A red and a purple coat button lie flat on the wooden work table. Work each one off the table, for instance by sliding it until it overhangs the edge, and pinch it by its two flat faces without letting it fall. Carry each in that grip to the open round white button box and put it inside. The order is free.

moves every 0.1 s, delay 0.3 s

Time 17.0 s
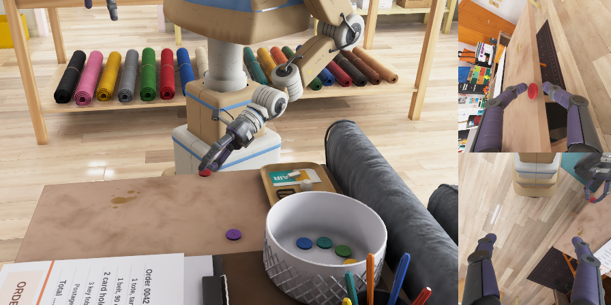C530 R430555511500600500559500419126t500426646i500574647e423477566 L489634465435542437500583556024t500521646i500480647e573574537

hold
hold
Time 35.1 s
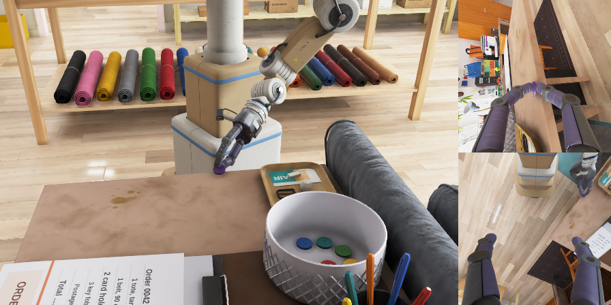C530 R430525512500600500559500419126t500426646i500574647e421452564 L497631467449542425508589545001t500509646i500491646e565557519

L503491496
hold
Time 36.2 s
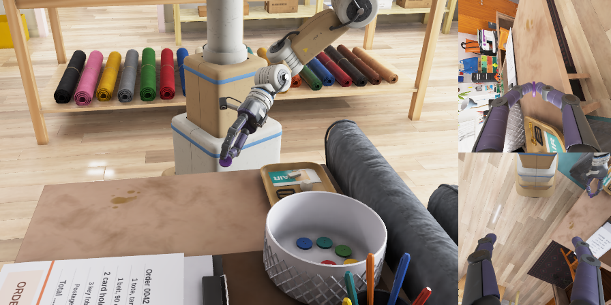C530 R430525512500600500559500419126t500426646i500574647e421452564 L501622459453547425507586550002t500509646i500490647e574553514

L522471459509491499500e520483465
L522471459509491499500
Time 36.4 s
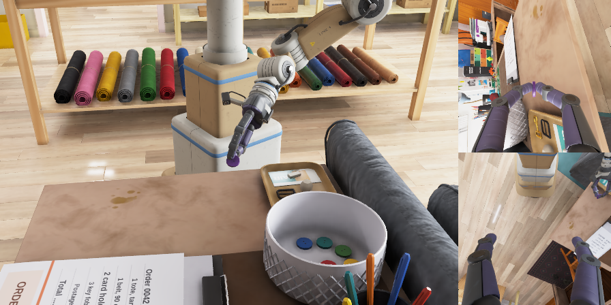C530 R430525511500600500559500419126t500426646i500574647e421452564 L505617452458553426504582557002t500509646i500490647e579551511

L521474457510491499500
L521477455510491499500
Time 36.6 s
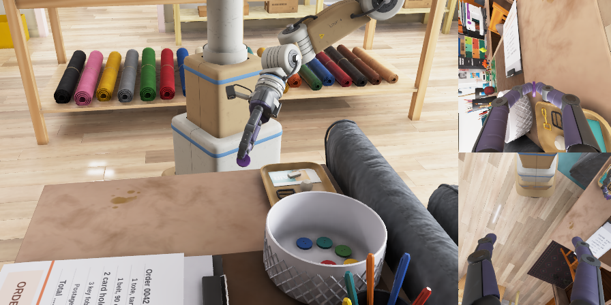C530 R430525511500600500559500419126t500426646i500574647e421452564 L510611443464559428500578563002t500509646i500490647e584547505

L521483453510491499500
L520488451510491499500
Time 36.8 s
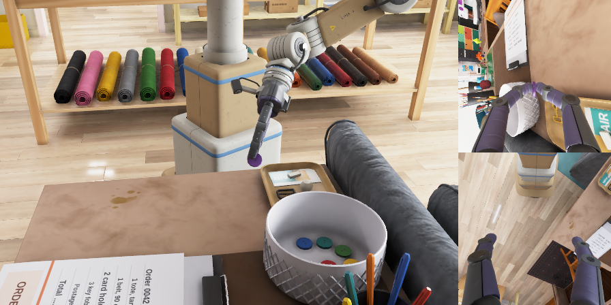C530 R430525511500600500559500419126t500426646i500574647e421452564 L515606434469564430496573568002t500509646i500490647e588543496

L519492449510490499500t500496499i500507497
L519496449510490499500t500495498i500509496
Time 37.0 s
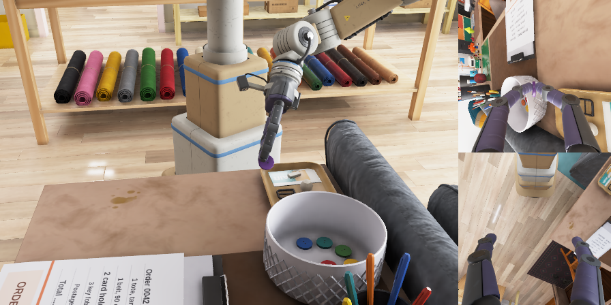C530 R430525511500600500559500419126t500426646i500574647e421452564 L520602424473569433492568573002t500509646i500490647e592536486

L520501450511490499500i500510496e483486466
L519508454512491499500t500494497i500511495
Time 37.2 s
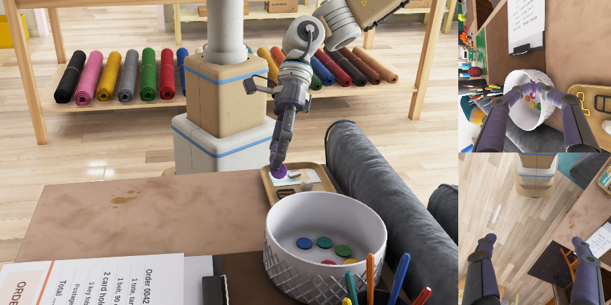C530 R430525511500600500559500419126t500426646i500574647e421452564 L524600413478574436488563577001t500509646i500490647e593526473

L516523462512491498500i500512494
L511536473511491498500t500493497i500513494
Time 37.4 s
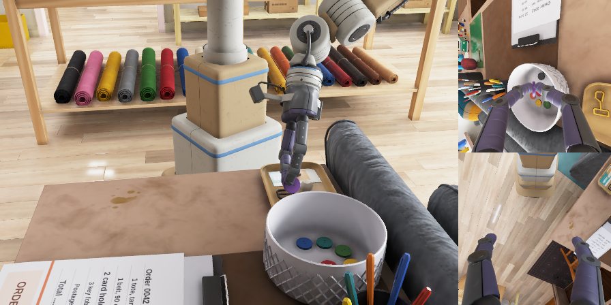C530 R430525511500600500559500419126t500426646i500574647e421452565 L528600401483578440483557580001t500508646i500490646e591521465

L505541486509492499500
L501539498506495500500
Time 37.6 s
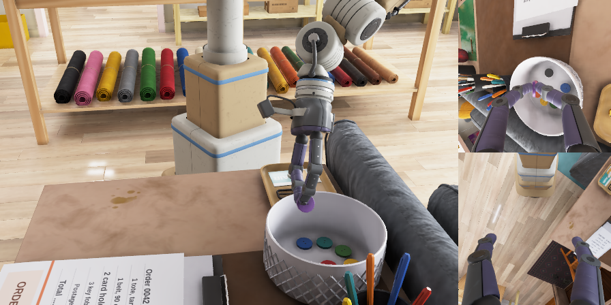C530 R430525511500600500559500419126t500426646i500574647e421452565 L532603391487583446478551583000t500508645i500491646e587520458

L500533503
L500524503501499499500
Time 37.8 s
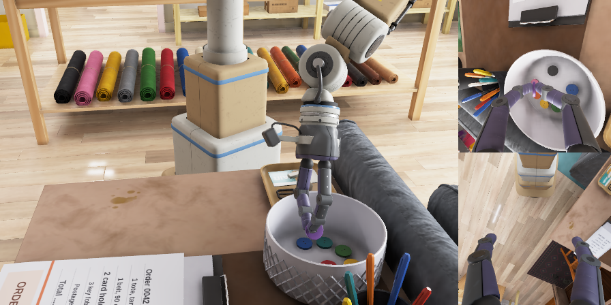C530 R430525511500600500559500419126t500426646i500574647e421452565 L534612386492587452472544585000t500508645i500491646e580524455

L500514502
L500508502t500496499i500508497
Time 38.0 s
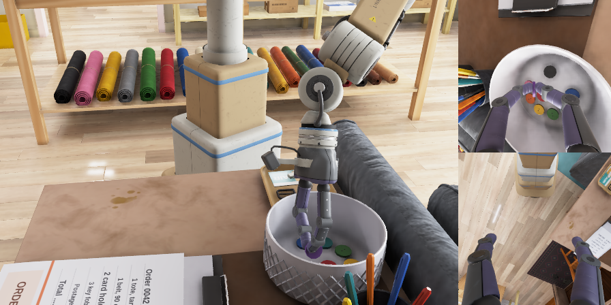C530 R430525511500600500559500419126t500426646i500574647e421452565 L534620386493589455470541586000t500508645i500491646e575530455

Lt500499500i500503499
L500499502t500501500i500499500
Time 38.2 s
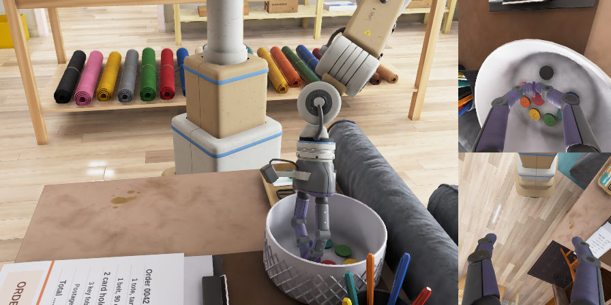C530 R430525511500600500559500419126t500426646i500574647e421452565 L534625386494589456469541586000t500508645i500491646e572534455

Lt500503500i500497500
Lt500504499i500496499
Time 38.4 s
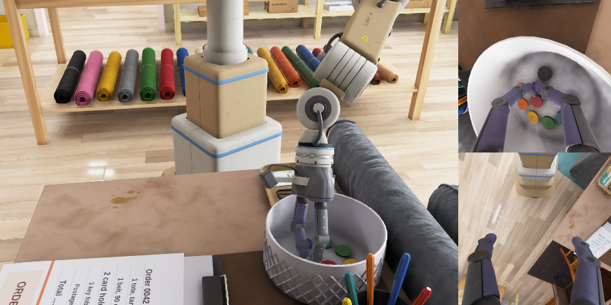C530 R430525511500600500559500419126t500426646i500574647e421452565 L534627386494589456470541586001t500508646i500491646e571535456

hold
Lt500503500i500498500
